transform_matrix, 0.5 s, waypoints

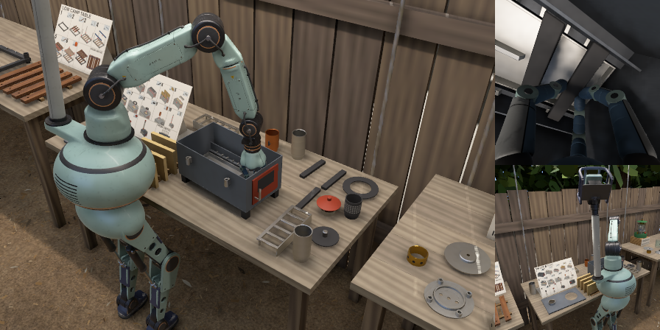R 303 -366 755, 4 -4 -100, -7 -100 4, 15, tips 0 -26 146, 5 8 142, -7 8 142. Base. Camera -903 -1252 1902, 65 49 -58, 61 -79 0
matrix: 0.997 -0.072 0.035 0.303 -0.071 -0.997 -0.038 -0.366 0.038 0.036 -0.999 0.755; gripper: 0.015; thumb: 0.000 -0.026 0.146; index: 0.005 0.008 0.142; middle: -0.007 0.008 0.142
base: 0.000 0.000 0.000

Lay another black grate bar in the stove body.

matrix: 0.997 -0.073 0.035 0.303 -0.072 -0.997 -0.038 -0.366 0.038 0.035 -0.999 0.744; gripper: 0.000; thumb: 0.000 0.000 0.133; index: -0.002 -0.012 0.132; middle: 0.001 -0.008 0.133
